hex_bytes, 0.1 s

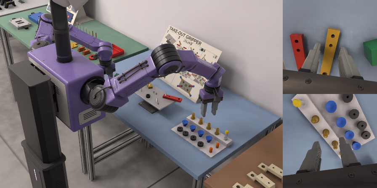R 318 967 1287, 0 100 0, -96 0 -27, 40. L -184 1068 1690, 0 100 0, 84 0 54, 41. Base. Camera 1938, 1 56 83, 100 -1 0

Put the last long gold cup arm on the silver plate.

80080080080080080091F80080080080080080091A800800800
